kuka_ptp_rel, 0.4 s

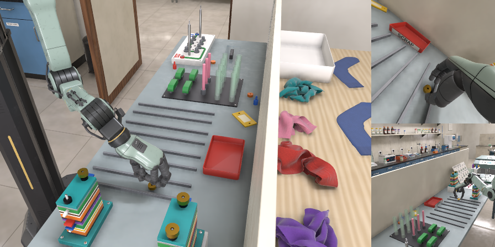R joints 72 8 97 24 -77 -40, 331 -463 45, 0 0 -100, 86 -52 0, 39, tips 19 27 149, 31 85 150, 8 86 150, -13 49 79. Torso joints 681. Base. Camera 263 -1124 731, 21 78 -59, 96 -27 -1

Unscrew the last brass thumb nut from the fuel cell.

PTP_REL {A1 0.41, A2 0.60, A3 11.70, A4 -6.26, A5 -7.92, A6 14.36}
GRIP(39.9)
